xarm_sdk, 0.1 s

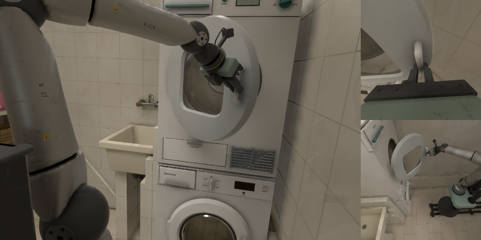R 439 -280 1298, 62 -54 -57, -66 -75 0, 14. Base. Camera -274 -251 1346, 96 19 -22, 21 -98 4
arm.set_servo_cartesian([439.1, -279.6, 1298.4, -179.8, -55.1, -41.5])
arm.set_gripper_position(107)
base.move(0.0, 0.0, 0.0)

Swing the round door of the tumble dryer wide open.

arm.set_servo_cartesian([404.6, -239.2, 1299.5, -180.0, -54.4, -46.3])
arm.set_gripper_position(0)
base.move(-0.2, 0.0, 0.0)
